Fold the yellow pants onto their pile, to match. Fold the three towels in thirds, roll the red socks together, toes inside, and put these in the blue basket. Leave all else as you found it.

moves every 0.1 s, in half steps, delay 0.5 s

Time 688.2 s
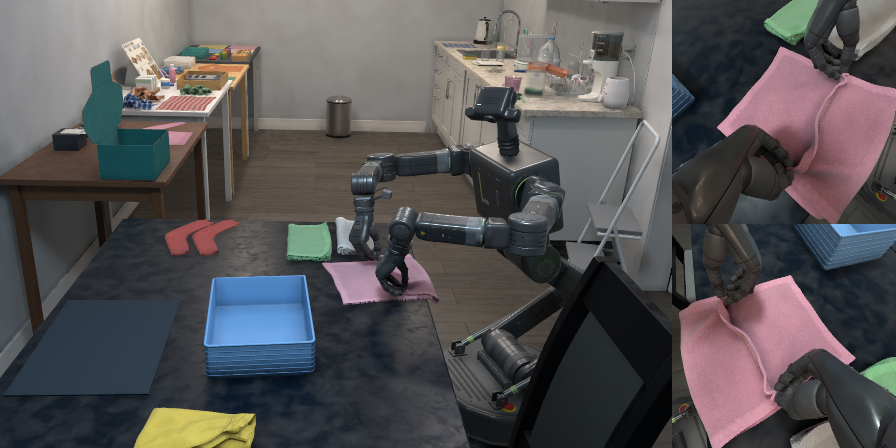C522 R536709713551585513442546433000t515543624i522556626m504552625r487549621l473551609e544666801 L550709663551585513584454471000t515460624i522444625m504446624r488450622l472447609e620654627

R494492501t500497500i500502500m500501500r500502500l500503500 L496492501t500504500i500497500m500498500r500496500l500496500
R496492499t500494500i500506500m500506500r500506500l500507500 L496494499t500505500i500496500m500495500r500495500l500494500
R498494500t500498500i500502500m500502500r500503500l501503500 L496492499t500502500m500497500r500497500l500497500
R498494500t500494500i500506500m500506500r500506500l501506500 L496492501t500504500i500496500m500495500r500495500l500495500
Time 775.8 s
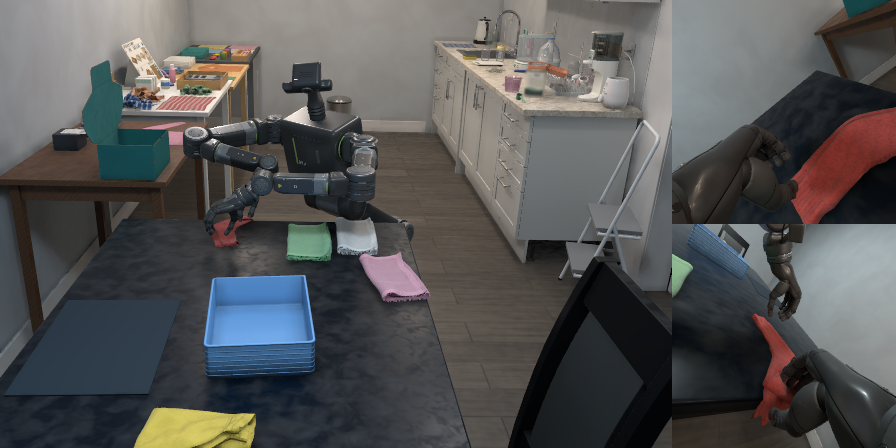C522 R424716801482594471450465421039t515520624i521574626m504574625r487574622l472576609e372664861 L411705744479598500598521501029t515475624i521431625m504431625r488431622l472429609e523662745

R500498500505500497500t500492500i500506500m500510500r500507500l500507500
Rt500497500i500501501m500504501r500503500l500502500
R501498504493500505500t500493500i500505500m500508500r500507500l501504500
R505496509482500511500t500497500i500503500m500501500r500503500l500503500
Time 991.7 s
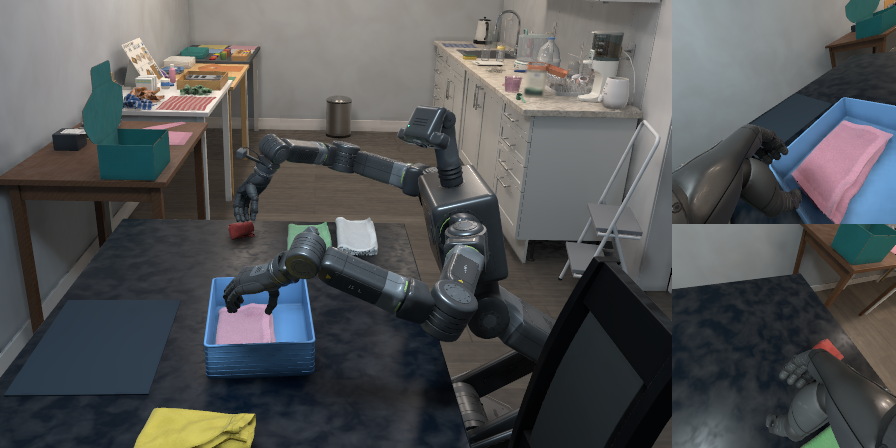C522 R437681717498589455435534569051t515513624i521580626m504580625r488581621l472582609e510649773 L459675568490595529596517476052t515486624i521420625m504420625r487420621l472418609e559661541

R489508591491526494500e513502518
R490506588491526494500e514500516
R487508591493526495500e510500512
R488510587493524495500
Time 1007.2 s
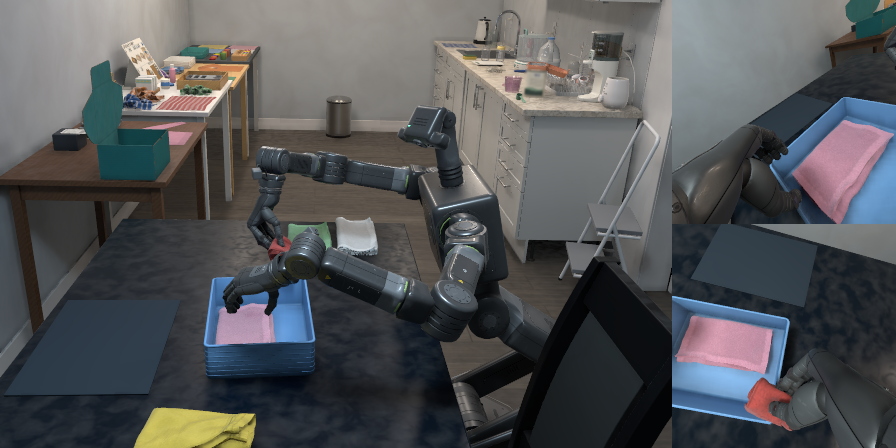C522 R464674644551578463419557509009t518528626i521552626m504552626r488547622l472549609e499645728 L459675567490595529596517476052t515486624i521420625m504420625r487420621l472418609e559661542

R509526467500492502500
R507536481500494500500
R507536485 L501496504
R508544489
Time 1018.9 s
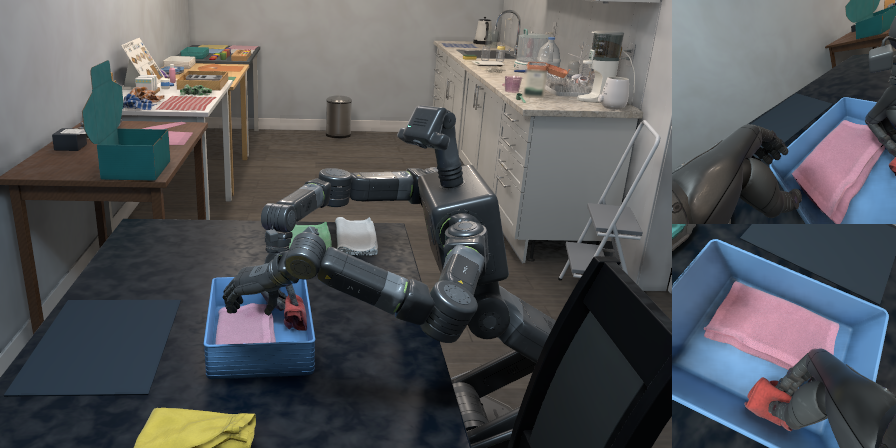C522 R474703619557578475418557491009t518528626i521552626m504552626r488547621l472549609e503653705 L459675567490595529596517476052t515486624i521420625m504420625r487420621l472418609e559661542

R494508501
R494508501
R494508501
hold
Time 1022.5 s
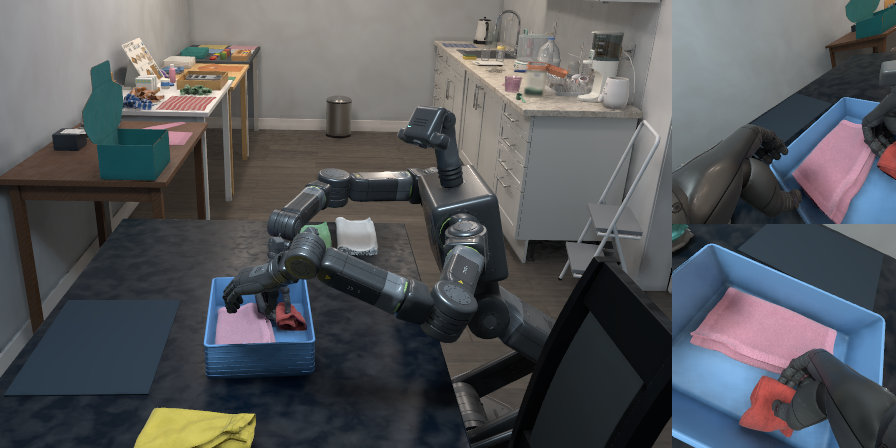C522 R470708618544586474410543491018t514532624i521565625m504565625r488562622l473564609e502654707 L459675567490595529596517476052t515486624i521420625m504420625r487420621l472418609e559661542

R498486502499500508500t501498501m500501500r500502500
R500484502499500508500r500502500l500502500
R498470502499500508500
R498454502501500508500i500501500m500501500
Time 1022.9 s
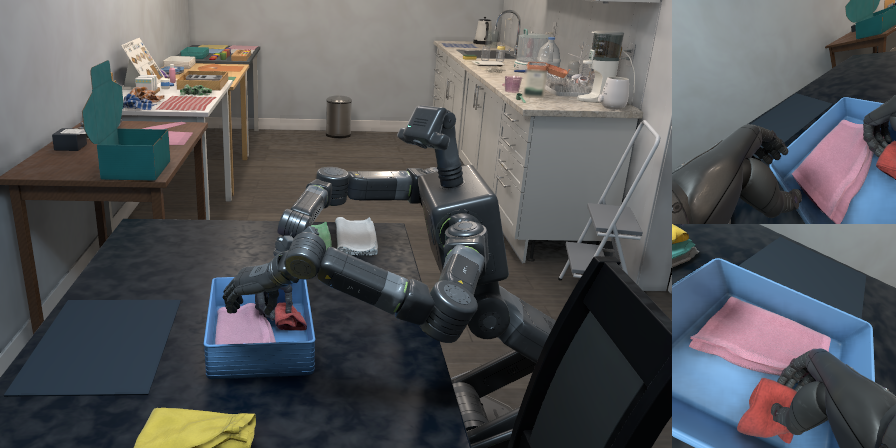C522 R469707618533590473406531490027t514526624i521568625m504569625r488567622l473569609e501653711 L459675567490595529596517476052t515486624i521420625m504420625r487420621l472418609e559661542

R500446502501500506500
R502444500499500508500t500498500i500502500m500502500r500502500l500502500
R500444500498500514500
R496442501497500520500i500502500m500502500r500502500l500502500
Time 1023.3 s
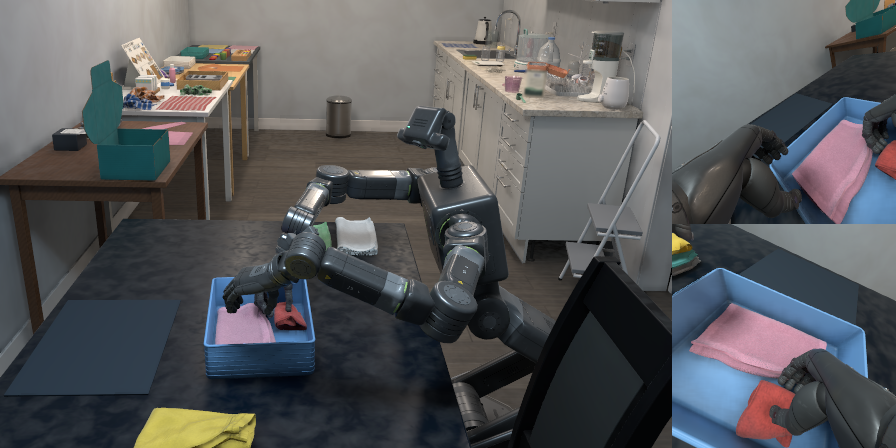C522 R468705618528592472404526490031t515524625i521569625m504569625r487570622l472572609e501652712 L459675567490595529596517476052t515486624i521420625m504420625r487420621l472418609e559661542

R494442501498500522500t500498500l500502500e508462501
R494442501498498524500i500502500m500502500r500502500l500502500e509460506
R494442501498498524500t500498500m500502500l500502500
R496448501496500522500
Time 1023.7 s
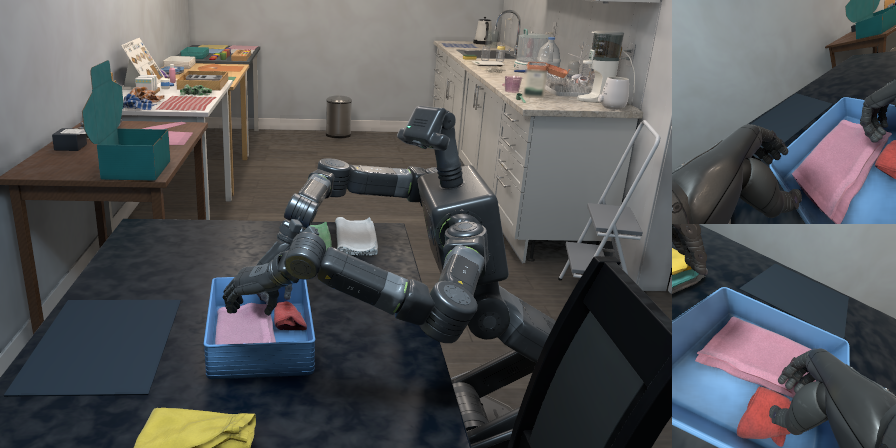C522 R468695618522593472403520490033t515523625i521571625m504571625r487571622l472573609e501647712 L459675567490595529596517476052t515486624i521420625m504420625r487420621l472418609e559661542

R498464502498500514500
hold
R502496502500500502500
hold
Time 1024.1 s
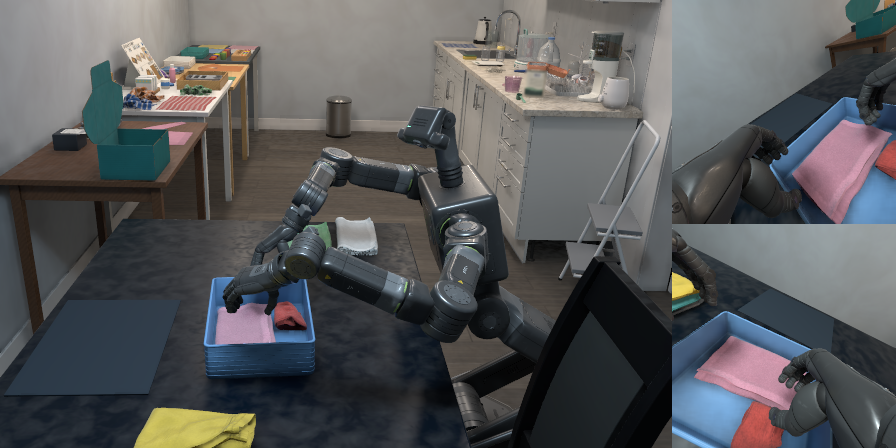C522 R466684618508595471401505489037t515521625i521573625m504573625r487573622l472575609e502640713 L459675567490595529596517476052t515486624i521420625m504420625r487420621l472418609e559661542

hold
hold
R505498533499502504500t501499500i500501500m500501500r500501500l500501500 L508498540499496504500
R508498566501502508500t501498500i500502500r500502500l500502500 L514500577499492506500
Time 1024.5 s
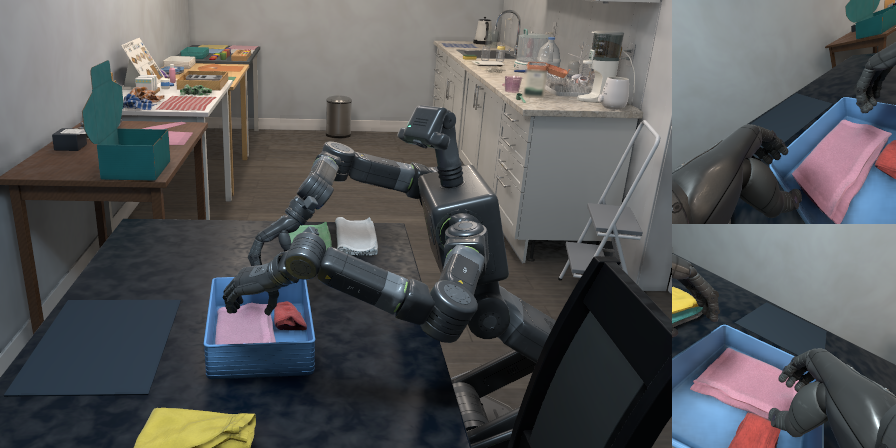C522 R464678618500595470401496489039t514520625i521574625m504574625r487574622l472576609e503636714 L459675567490595529596517476052t515486624i521420625m504420625r487420621l472418609e559661542

R510498589500504510500m500501500e493488580 L518502600501492506500
R510498587500502510500t500498500i500502500m500501500e498486573 L516500600501492506500
R509500582500502510500m500501500r500501500e502488573 L517502598501492506500
R509498581502502511500t500498500m500502500r500501500l500501500 L517500596501492506500
R511498583502504511500t500499500r500501500 L517502596501492506500
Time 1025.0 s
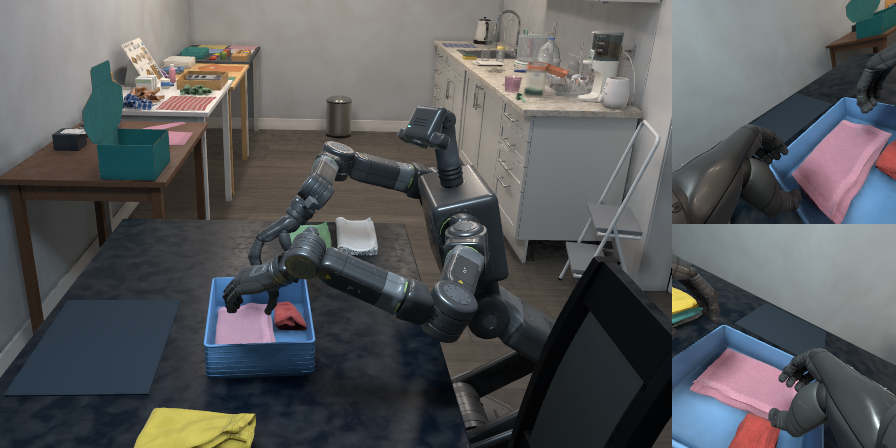C522 R465678619499595469401495489039t515520625i521574625m504574625r487574622l472576609e503636716 L459675569489595529596518477052t515486624i521420625m504420625r487420621l472418609e559661541

R509500584502504511500t500498500i500501500m500502500r500502500l500502500 L516504600501492506500
R509498584500504510500t500499500e514498573 L514502600501490508500e466502511
R509498582500502510500t500499500i500502500l500502500e518496574 L515502598501490506500
R511498583500502510500t500499500e521502572 L517500598501492506500
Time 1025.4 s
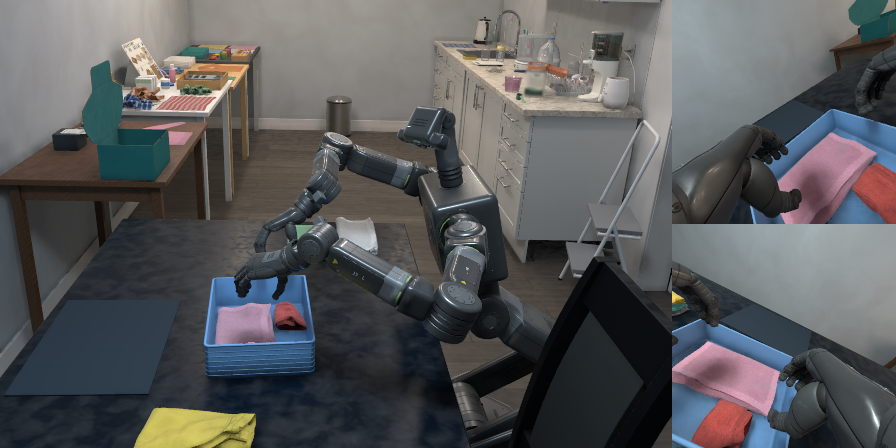C522 R466678636491595469401488491043t515518625i521576625m504575626r487576622l472578609e502633733 L462676589483594528596522483052t515486624i521420625m504420625r487420621l472418609e561661541

R509500582502502511500t500498500i500502500m500501500r500501500e523506573 L517502598501492506500
R509500582502504511500i500501500e527504571 L517500596501492508500
R509500582502504511500i500501500m500502500r500502500l500501500 L517502598501492506500
R509498582500502510500 L517502596501492506500
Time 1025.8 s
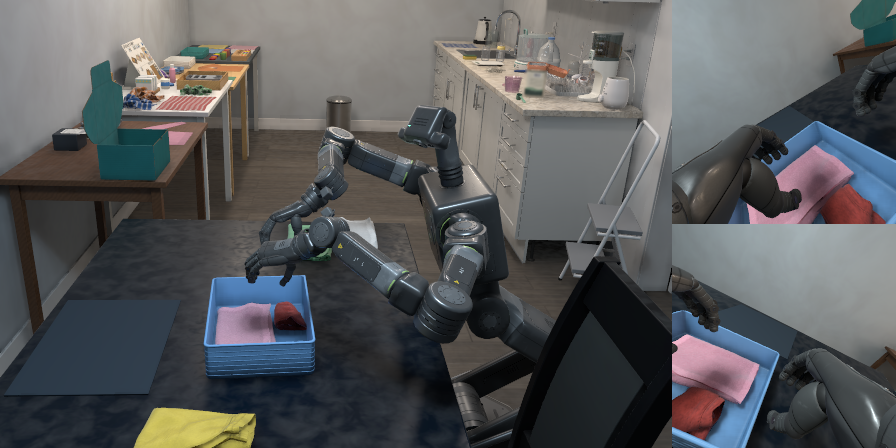C522 R467678652483594471402480494046t515516625i521577625m504578626r487578622l472580609e504633748 L464677608477593527596527489052t515486624i521420625m504420625r487420621l472418609e556662543

R509498582500502510500t500499500i500502500r500502500l500502500 L517504598501492506500
R509500584500502510500i500501500e545516574 L515504598501490506500e415506571
R510500579500504510500i500501500e546514568 L515502594501492506500e421500574
R508498550501502508500 L511498558
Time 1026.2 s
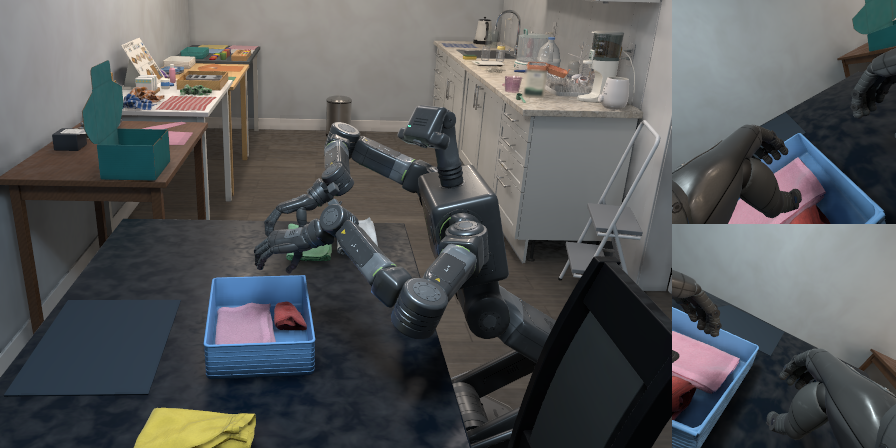C522 R468678669475593472404473495049t515515625i521579625m504578626r487579622l472581609e509633763 L467677627471592526595532494052t515486624i521420625m504420625r487420621l472418609e544663548

R505498519 L506498523500498502500
hold
hold
hold
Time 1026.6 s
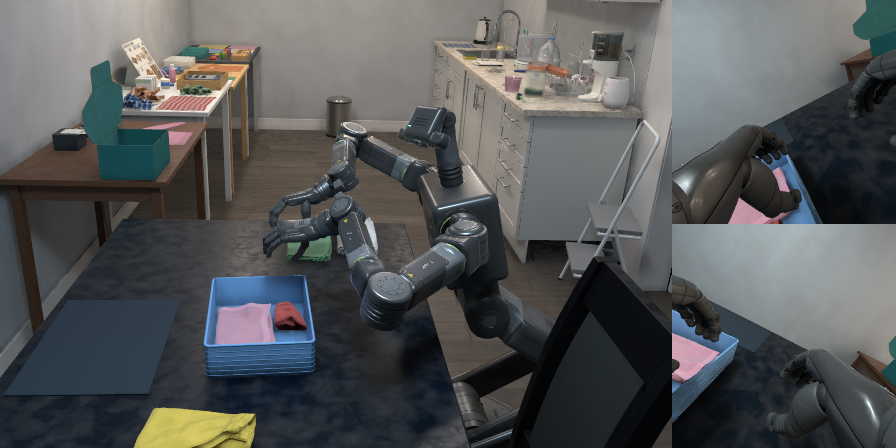C522 R469678685468591472406466497051t515514625i521580625m504580626r487581622l472583610e517636778 L470678646465590525593536500052t515486624i521420625m504420625r487420621l472418609e528665560

hold
hold
R500498498
hold
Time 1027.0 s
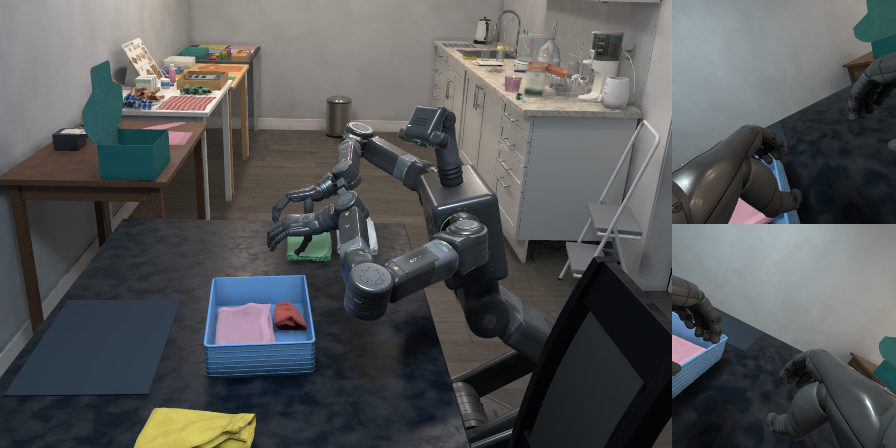C522 R470678692464589473407462498051t515514625i521580625m504580626r487581622l472583610e521638784 L471678654463590524593538503052t515486624i521420625m504420625r487420621l472418609e521665567

hold
hold
hold
B499494500
B497484500
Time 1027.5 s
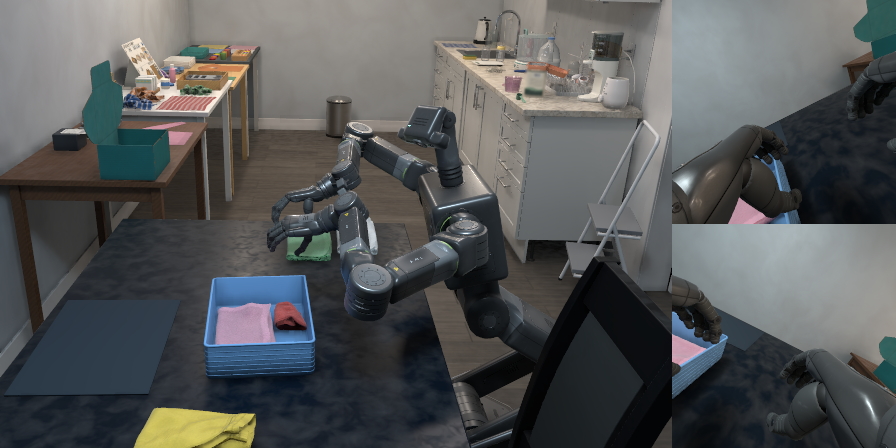C522 R470679692465590473407463498051t515514625i521580625m504580626r487581622l472583610e521638784 L471678654463590525593537503052t515486624i521420625m504420625r487420621l472418609e521665566

B495472500
B494461499
B492451499
B491443499
B490437500
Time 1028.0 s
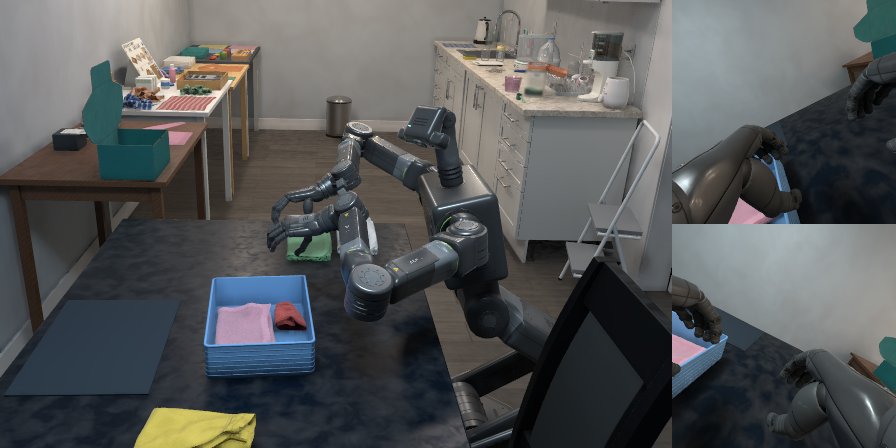C522 R470679692465590473407463497051t515514625i521580625m504580626r487581622l472583610e521638784 L471678654463590525593537503052t515486624i521420625m504420625r487420621l472418609e521665567

B489433499
B489433499
B489432499
B490435500
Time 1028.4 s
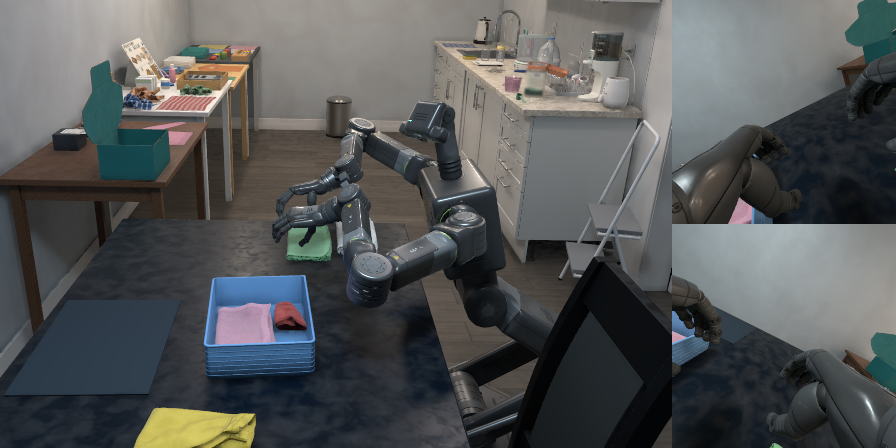C522 R472679710465590473407463498051t515514625i521580625m504580626r487581622l472583610e523638800 L473678673463590525593537502052t515486624i521420625m504420625r487420621l472418609e523665582

B490439499
B491447499
B492456499
B494466500
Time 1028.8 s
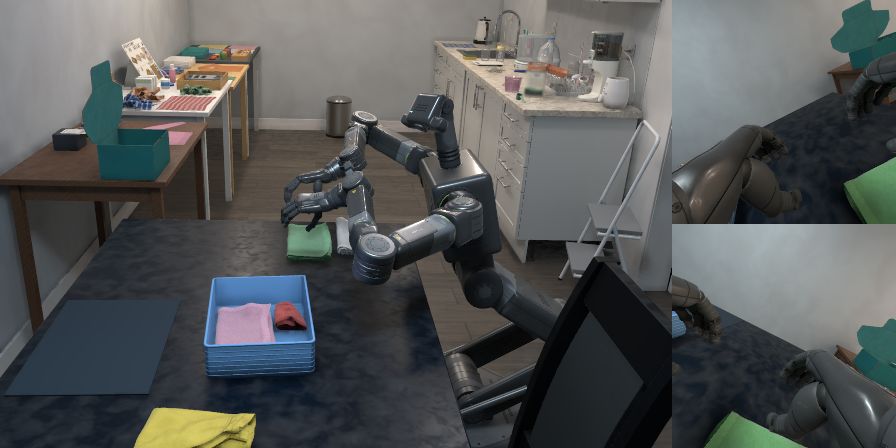C522 R476679738464590473407463498051t515514625i521580625m504580626r487581622l472583610e527638827 L477678701463590525593537502052t515486624i521420625m504420625r487420621l472418609e527665609

B497477500
B498488500
B495496500
B485498500
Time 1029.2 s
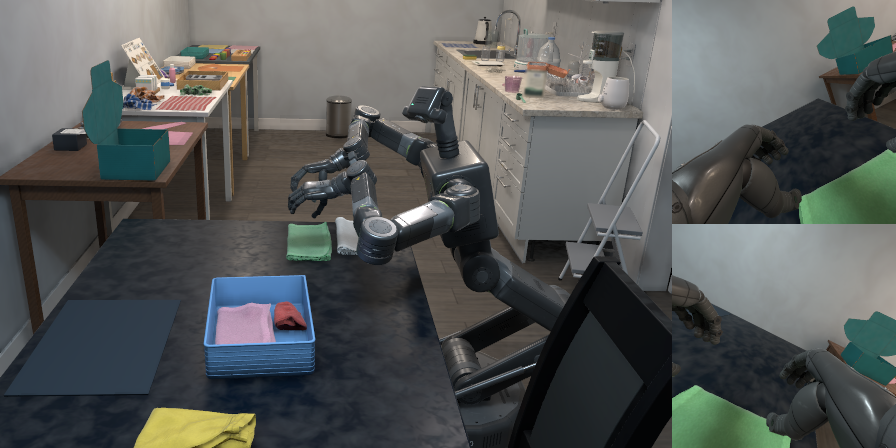C522 R480679764464589473407463498051t515514625i521580625m504580626r487581622l472583610e531638852 L480678726463590524593537502052t515486624i521420625m504420625r487420621l472418609e530665635

B472496500
B458493500
B447490500
B440488500
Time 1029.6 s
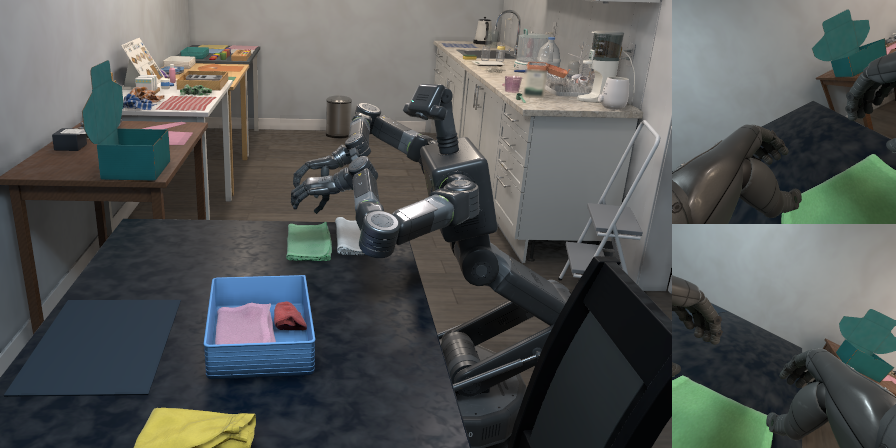C522 R481679772465590473407463498051t515514625i521580625m504580626r487581622l472583610e532637863 L481678734463590524593537502052t515486624i521420625m504420625r487420621l472418609e532665646

B436487500
B436488500
B438488500
B445490499
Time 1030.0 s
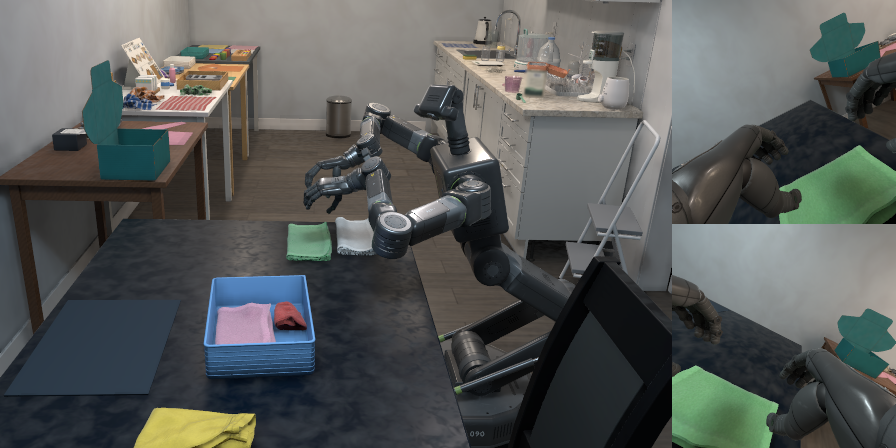C522 R493679773465590473407463498051t515514625i521580625m504580626r487581622l472583610e543637865 L494678736463590525593537502052t515486624i521420625m504420625r487420621l472418609e542664648

B454491499
B465494500
B479496501
hold
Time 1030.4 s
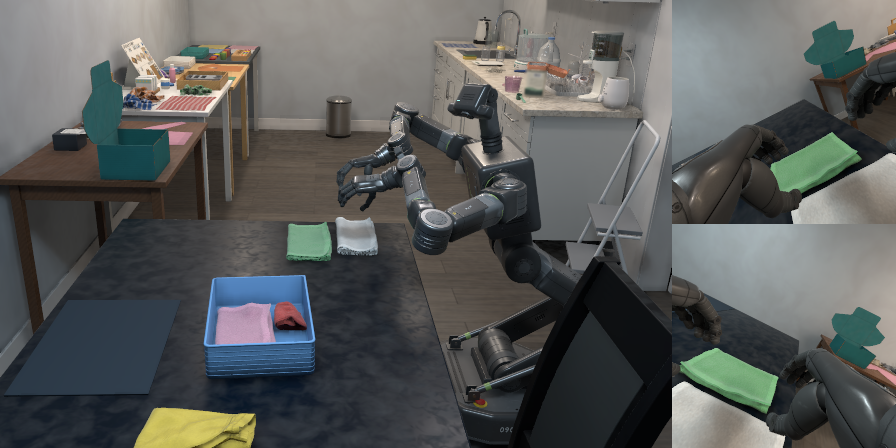C522 R520678780464589473407463498051t515514625i521580625m504580626r487581622l472583610e568638871 L521678742463590525593538502052t515486624i521420625m504420625r487420621l472418609e567665653

hold
R496500499
hold
hold
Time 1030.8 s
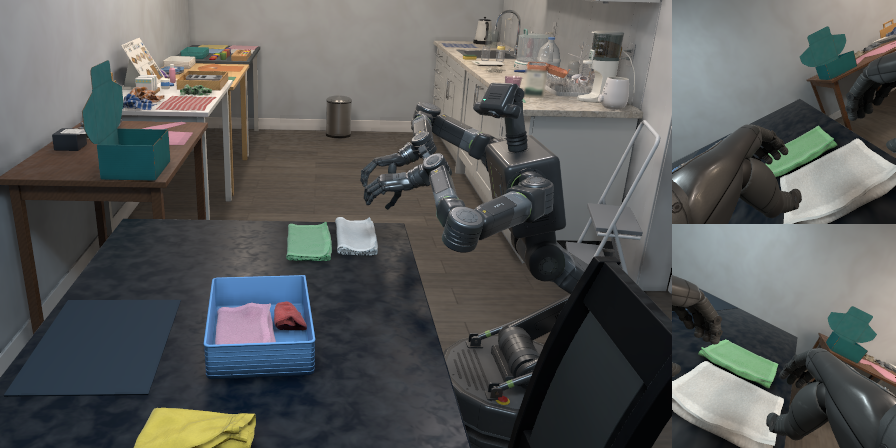C522 R538678783464589473407462498051t515514625i521580625m504580626r487581622l472583610e588638875 L539678746463590525593538502052t515486624i521420625m504420625r487420621l472418609e587665658

hold
hold
hold
R498526498t500499500m500501500 L498526498r500499500l500499500
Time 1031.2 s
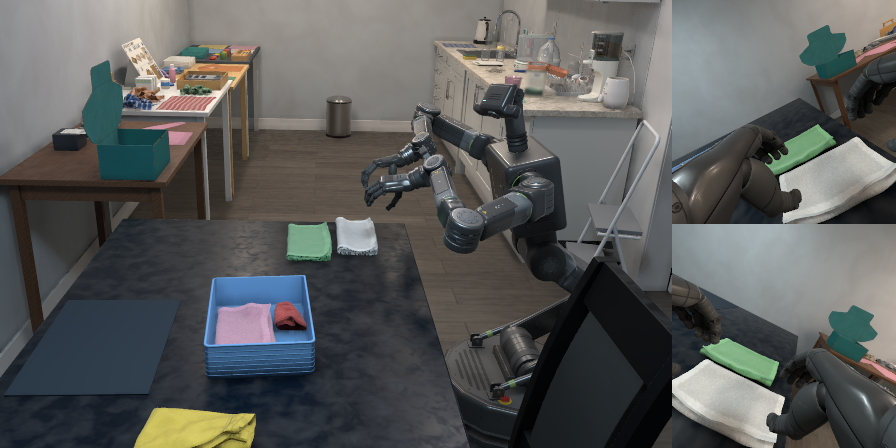C522 R537679783465590473407463498051t515514625i521580625m504580626r487581622l472583610e590638875 L538679746464590525593537502052t515486624i521420625m504420625r487420621l472418609e589665658

R495554493i500501500r500501500l500501500 L497554493t500501500i500499500m500499500
R493572491 L495572491r500499500
R491570491500500502500t500499500m500501500e480538489 L493570491502502502500r500499500l500499500
R493568493e482536487 L493568491i500499500
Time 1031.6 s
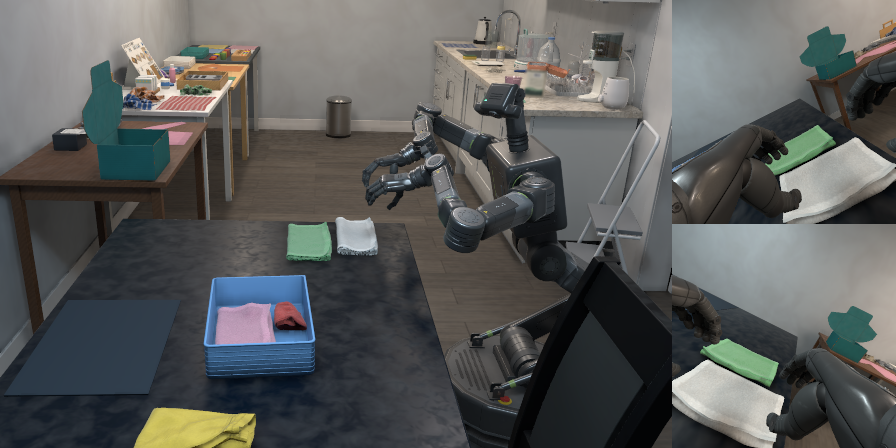C522 R538678783464590473407463498051t515514625i521580625m504580626r487581622l472583610e590638875 L539678746463590525593538502052t515486624i521420625m504420625r487420621l472418609e589665658

R495566493e482538485 L495566491
R497556495 L497556495
R500542500 L498542500500500498500
R502532500500500498500 L500534500e504510501
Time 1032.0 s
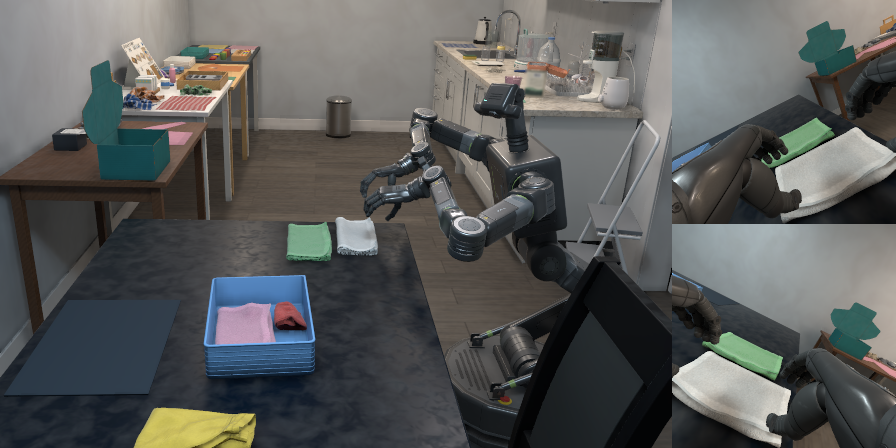C522 R537689782465590473407463498053t515513625i521581625m504581626r487582622l472584610e587643874 L538689744463590525593537502053t515487624i521419625m504419625r487419621l472417609e591670656

R502532500 L502532500500500498500
R500532500500500498500 L502532498498500498500
R500532502501502496500t500502500i500498500m500498500r500498500l501498500 L502530500499500496500t500498500i500503500m500502500r500502500l500503500
R498520502500502490500t500505500 L498522502500500490500t500495500i500502500m500501500
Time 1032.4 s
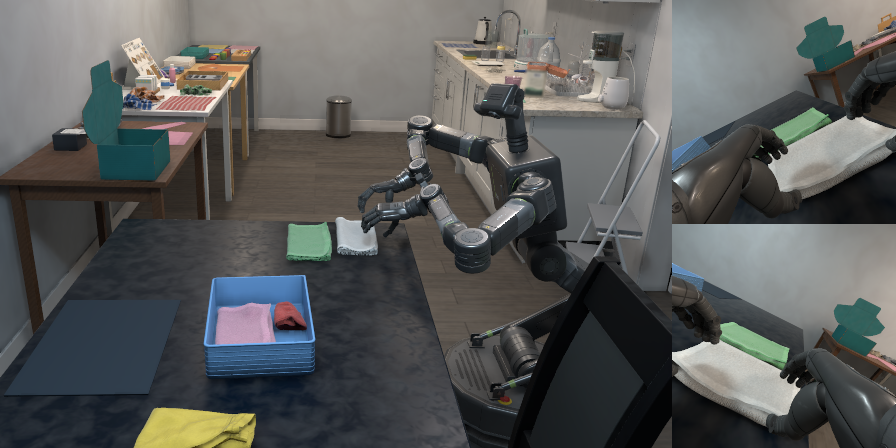C522 R535702781464589473407462498053t515513625i521581625m504581626r487582622l472584610e584650872 L536702743463589526592538501054t515487624i521419625m504419625r487418621l472416609e595678654

R496512499501500482500t500502500m500498500l500499500e497486493 L496512501501500482500t500497500i500502500m500502500l500502500
R494506499500500478500t500503500i500498500m500498500r500497500l500497500e499476496 L494504499502500478500t500497500i500501500r500503500l500503500
R494504499499500480500t501510498i500494499m500496499r500494500l500494500 L494504499501500480500t501491499i500506500m500503500r500506500l500505500
R496502501t500504500i500495500m500495500r500495500l500497500 L496504501t500496500i500505500m500504500r500504500
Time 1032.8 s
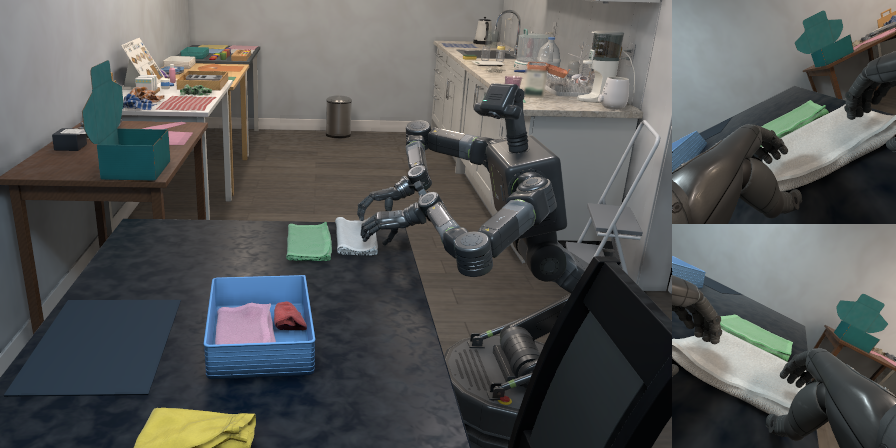C522 R535709781465590473407463498053t515513625i521581625m504581626r487582622l472584610e583655871 L536709743465590525593536501054t515487624i521419625m504419625r487418621l472416609e596680654

R496500501500500500500t500503500i500498500m500498500r500494500l500494500 L496500501498500500500t500497500i500505500m500505500r500505500l500505500
R498500502501500504500t500509499i500495500m500496500r500494500l500495500 L498498502499500506500t499499501i500504500m500505500r500505500l500504500
R498500500501500506500t501521495i500489498m500493498l500494500 L498498500499500506500t500498500i500505500m500505500r500505500l500505500
R498500500501500506500t502524493i500486497m500492498r500496500l500496500 L498500500501500506500t500497500i500505500m500505500r500505500l500504500
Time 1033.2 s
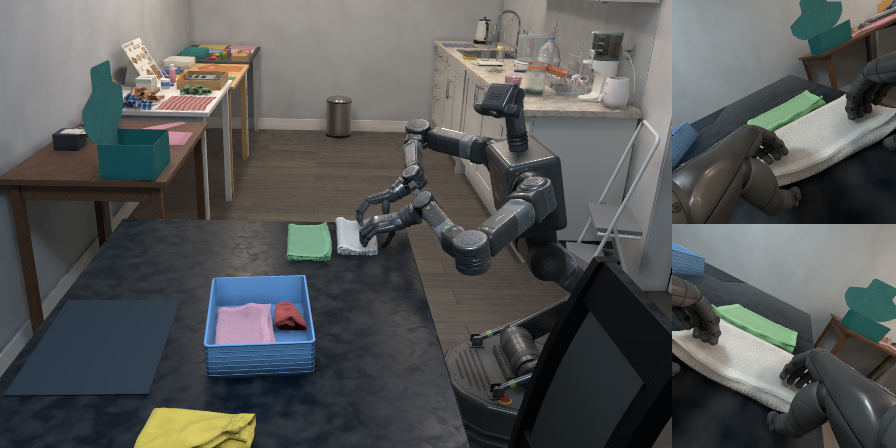C522 R535712781476594474403475499047t515516625i521578625m504579626r487579622l473581610e582654870 L536712743476594526597525501048t515483624i521421625m504421625r487421621l472420609e595680655

R498500500499500508500t502519494i500488497m500491498r500495500l500495500 L496500499501500506500t500496500i500505500m500505500r500505500l500505500
R498500500500500510500t501511496i500492498m500493499r500494500l500495500 L498500500500500510500i500504500m500505500r500505500
R498500502500500514500t500507498i500493499m500494500r500494500l500495500 L498500500500500514500t500497500i500505500m500505500r500505500l500505500
R500500500499500516500t500508498i499492499m500495500r500495500l500496500 L500500500499500516500t500496500m500505500r500504500
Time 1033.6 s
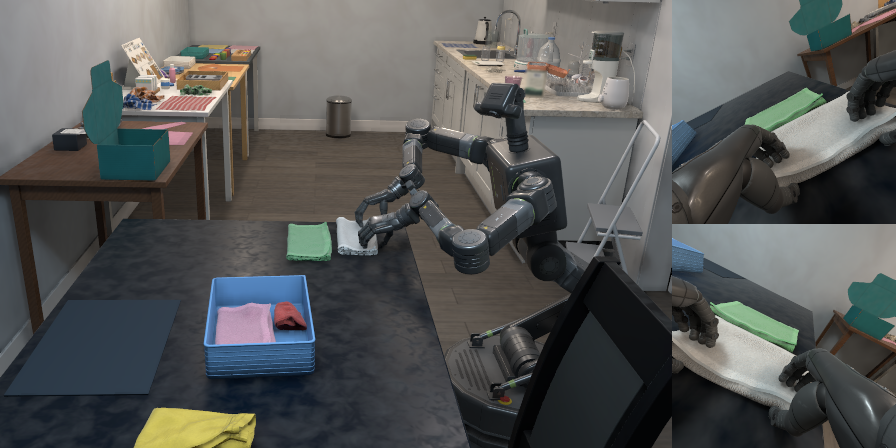C522 R534712781478594474403476499033t515525624i521572625m504574625r487572622l473574610e582653870 L535712743477594526597524501037t515479624i521428625m504426625r487427622l472426609e594679655

R500500500499500516500i499491498m500496499r500496500l500496500 L500500500499500516500i500505500m500505500r500505500l501505500
R500500500499500516500t500510497i499490498m500495499r500495499l500496500 L500500500499498516500t499496500m500505500
R500500500499500516500t500510496i500489497m500495499r500495499l500496500 L498500500499498516500t499496500i500505500m500506500r500505500l500504500
R500500502499500516500t500511496i500488497m500495499e498512498 L500502502499500516500t499496500m500505500
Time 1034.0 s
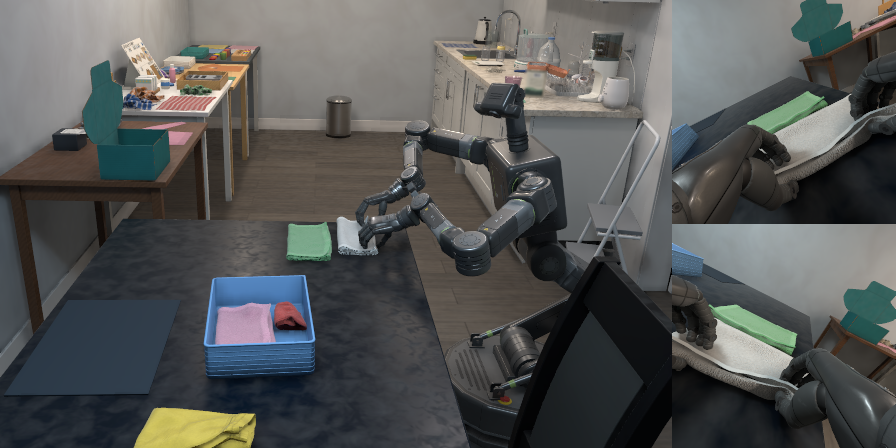C522 R533712781472592474405470498006t517543619i521563623m504565623r487567622l472568610e582655870 L534712743471592526596530501028t515475624i521433625m504431625r488433622l472431609e595680655

R500500502499500516500i500487496m500495499r500496500l500498500 L500500500499500516500t500496500i500505500m500506499r500505500l500504500
R500500500500500514500t501512495l500498500 L502500500501500516500t500496500e507510497
R502498500500500514500t501513495i499487496m500494499r500497500 L502500500502500514500t500495500i500505500m500506499r500505500l500505500
R502498500500500512500m501494498l500498500 L502500500500500512500t500495500i500506500m500506500r500506500l500505500
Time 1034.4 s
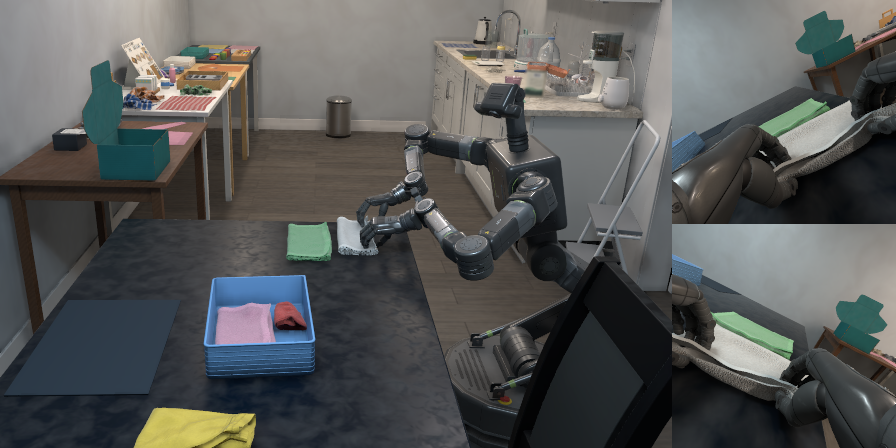C522 R532712781462588474408460498004t517543620i520563625m504562624r487562622l472563610e582658870 L533712743461589525592540502019t515471624i521438625m504436626r488437622l473436609e597683655

R502500500500500512500i499486496r500498500 L502500500500500510500t500494500i500507500r500506500l500505500
Rt501514494i500485495r500498500l500498500 L502502500499500508500t500493499i500508498m500507499r500507499l500506500
Rm500494497 Lt500497499i500509498m500508499r500507499l500506500
Rr500498500 L500502500500500500500i500505499r500507499l500505500
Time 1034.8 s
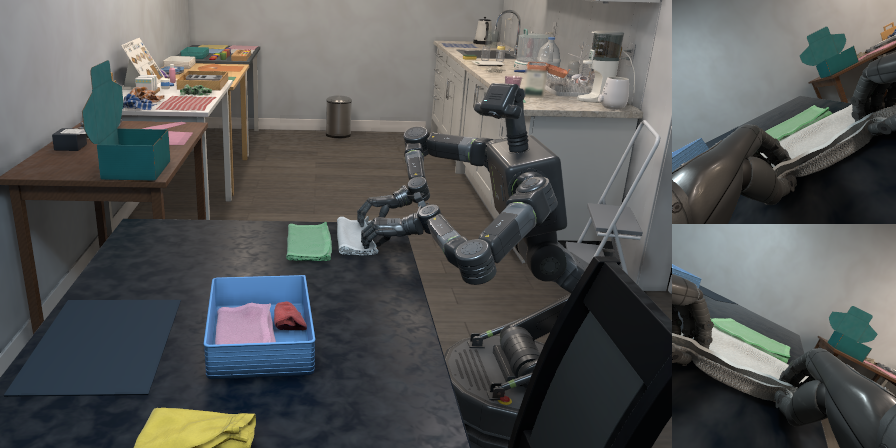C522 R531712781453584473413450499003t517543621i521562625m504560624r487558622l472560610e582661870 L532712743451584525587550502011t515467625i521442626m504441626r487442622l473441609e598686655

Lt500488497i499507498m500505497
Rm500493498 Lt501477493i498512496m501506496
Rt500515494 Lt503468488i498516493m501508495r502506497
Ri499485495 Lt503467487i498517493m501509495
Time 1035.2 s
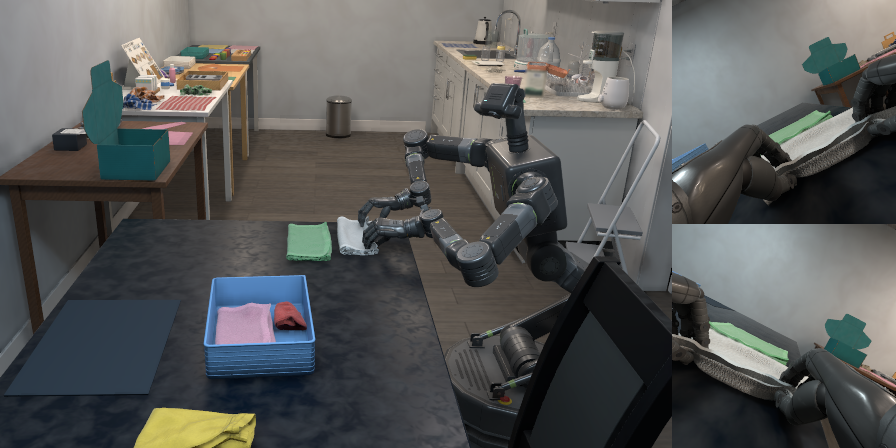C522 R531712781447581473417445498002t517544621i521562626m505560625r487557622l472558610e582664870 L532712743446580525583556501007t515467626i522446627m504444627r487447623l472447610e599688654

Rr500498499l500499500 Lm501510495
Rt501516493i499484495m501493497l500498500 Lr501504498
Rr500497499
Ri499484494 Li498517493m500510495
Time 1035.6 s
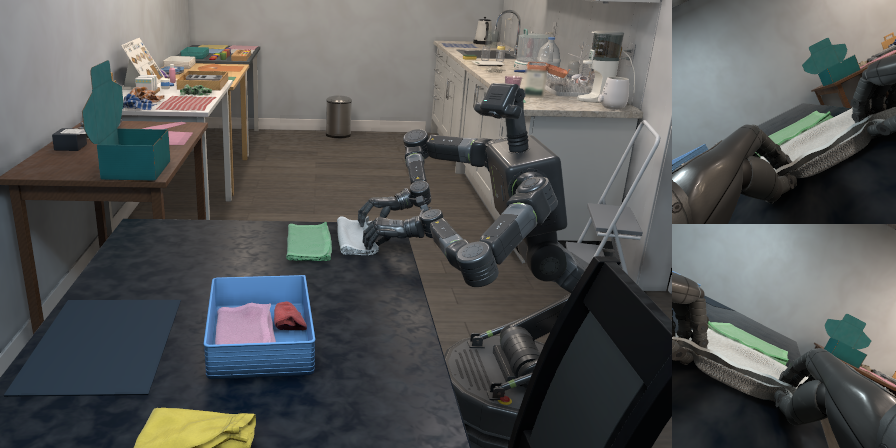C522 R531712781447581473417445498002t517544621i521562626m504559625r487556622l472557610e582664870 L532712743446580525583556501005t515467626i522448626m504446627r486450623l472451610e599688654

R500496500m500492497 L500500500
R498484500i499484494 L498490500
R494474501 L494478499
R492468501 L492470501500498498500
R494466499e500476500 L492468501t502468487
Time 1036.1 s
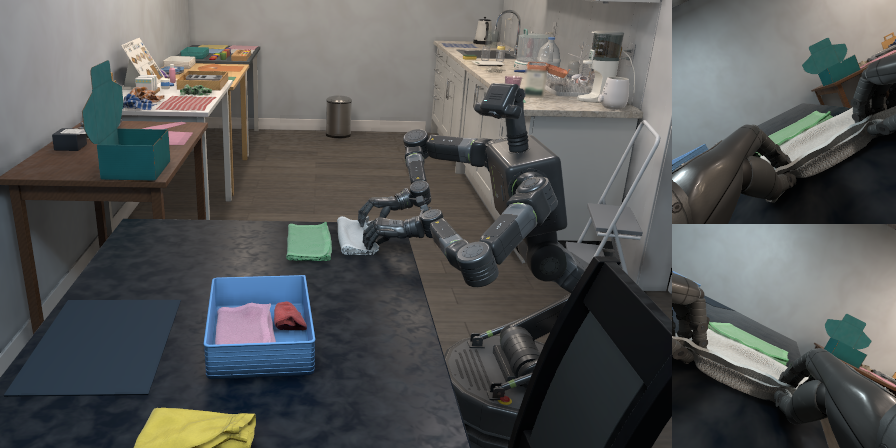C522 R531712781447581473417445498002t517543622i521561626m504559625r487556622l472556610e582664870 L532712743446580525583556501004t515465625i521448626m505446626r488451622l472451609e599688654

R494466499498500500500e500474500 L494470501500500498500
R492466499t501517492 L490468500
R486464500498500498500 L484464499499500496500
R480460501501500496500 L478458500
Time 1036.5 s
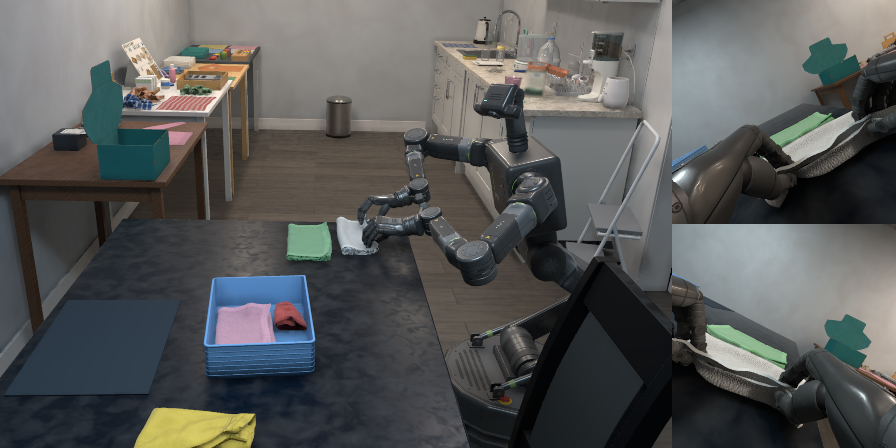C522 R530709781447581473417445498002t517543622i521561626m504559626r487554621l472555610e582662870 L531710743446580525583555501003t516466626i524449626m504446626r488454621l472451609e599687654

R476458500501500494500 L478458500501500496500e483468505
R476458500 L477458502501500496500
R476458498501500496500 L476458500501500494500
R480462499501500496500l500499500e501470496 L480464501
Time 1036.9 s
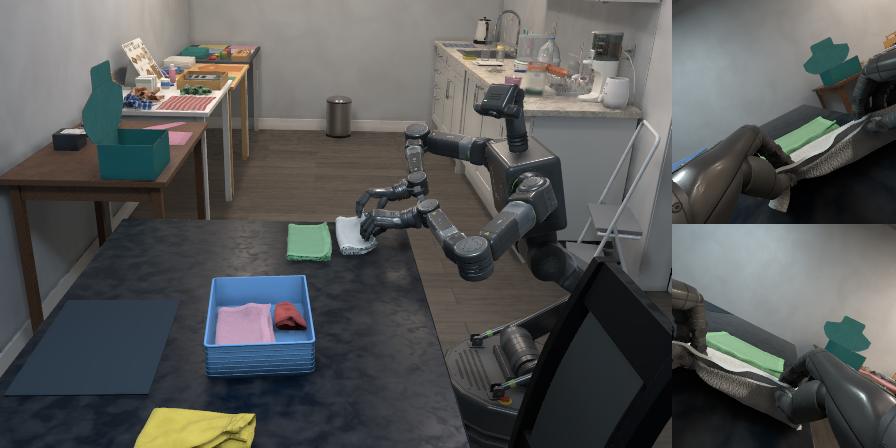C522 R528703780448581473416445499002t517543622i521561626m504559626r487554621l472555610e582658870 L529704743447581525584554502003t516465626i524449626m504446626r488454621l472451609e597684655

R490476500 L488476500
hold
R502498500
hold
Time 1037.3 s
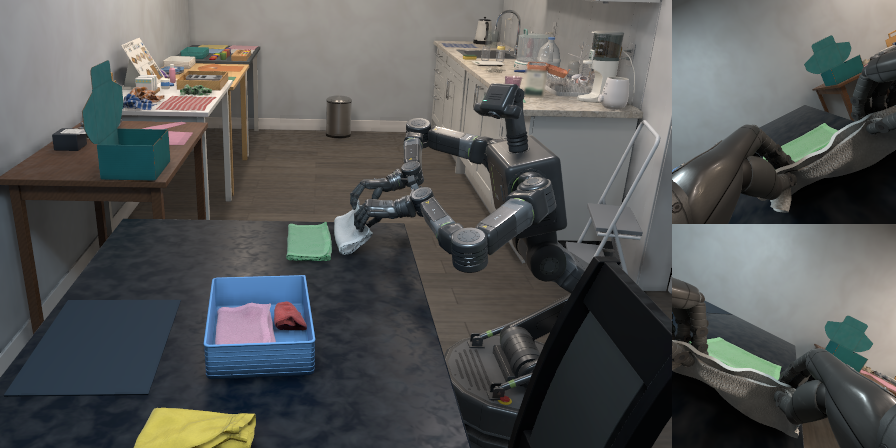C522 R523695780450583473415448498002t517543622i521561626m504559626r487554621l472555610e583652870 L524696743450583525586551502003t516466626i524449626m504446626r488454621l472451609e593678656

hold
Rr500499500
hold
hold
hold
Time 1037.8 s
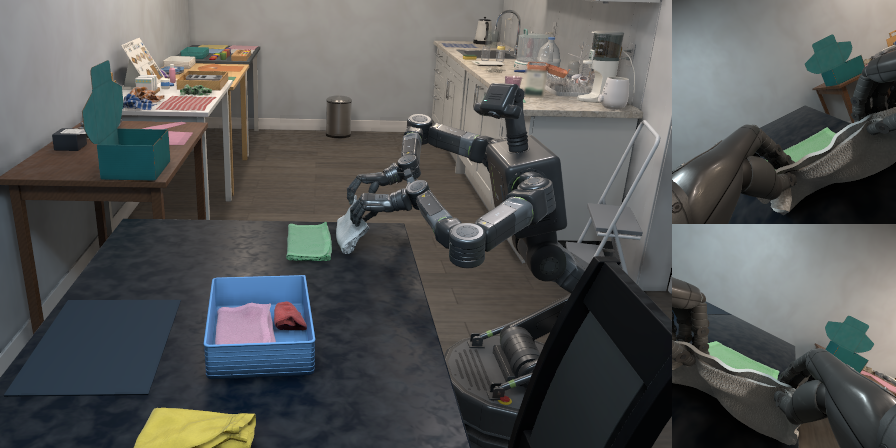C522 R521692780452583473414450498002t517543622i521561626m504559626r487554621l472554610e583648870 L522692743451584525587550502003t516466626i524449626m504446626r488454621l472451609e592675657

R492476497498500498500 L492474497498500498500
R483452493499502496500 L483450493499500496500
R475434492499502496500 L477432492499500496500
R478438488501500494500e499456484 L481436491499500496500
R487440469e491458470 L489438470
R498442447500498498500e483458455 L500440447500500498500
R505444434i499484494 L507444432500498498500
R505442432500498500500 L509444433
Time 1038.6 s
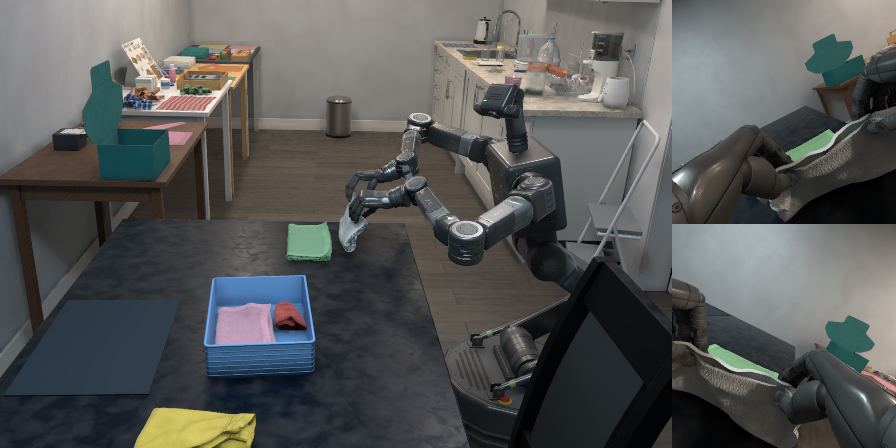C522 R519687780453584473413451499002t517543622i521561626m504559626r487553621l472554610e583646869 L520688743452584525587549502003t516466626i524449626m504446626r488454621l472451609e591673657

R505444434500498500500 L507446434500498498500e538470464
R504444436500496500500 L506444436e538470468
R505444434 L507444434500496498500e537472470
R504450440500498498500 L508448440
